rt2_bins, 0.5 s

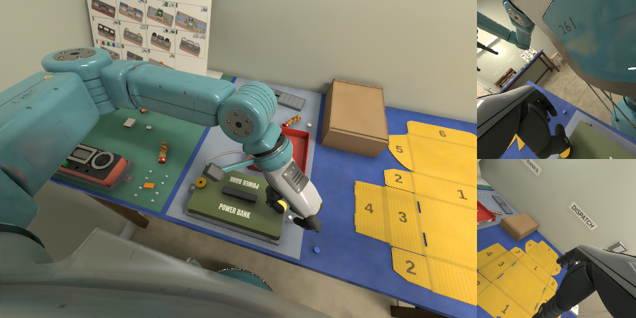R 314 -453 313, 0 0 -100, 100 0 0, 96, tips 15 -12 123, 21 106 124, 4 106 125. L 297 -34 88, -6 -7 -100, 33 94 -8, 10, tips 17 -30 106, 17 -65 108, 6 -43 74. Base. Head 18 57. Camera 158 22 470, 52 17 -84, 31 -95 0

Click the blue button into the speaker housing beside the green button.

0 128 128 128 128 128 128 0 128 128 128 128 128 128 128 128 128 117 71 103 128 130 97 230 128 128 128 128 128 128 128 128 128 128 128 128 128 128
